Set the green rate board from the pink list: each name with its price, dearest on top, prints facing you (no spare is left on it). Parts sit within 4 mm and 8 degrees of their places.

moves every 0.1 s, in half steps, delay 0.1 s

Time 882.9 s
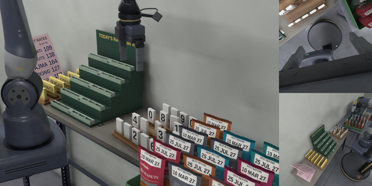C522 R491605562499600500543500410110e409530557

hold
B501504500
B503515500
B505531500
B507544500
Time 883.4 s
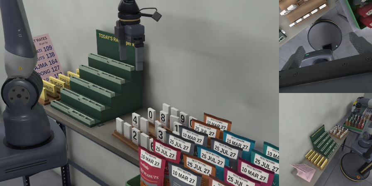C522 R490606566499600500543500410110e408530559

B508553501
B509558501
B509558500
B509553500
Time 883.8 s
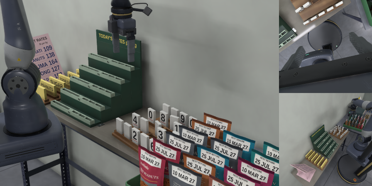C522 R482605592499600500543500410110e400530586

R500500498 B507543500
B505531501
B503516500
hold
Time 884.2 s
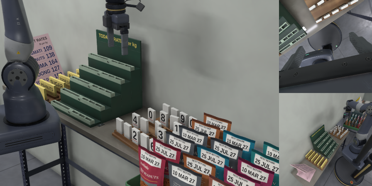C522 R478605606499600499544500410110e396530600

hold
hold
hold
hold
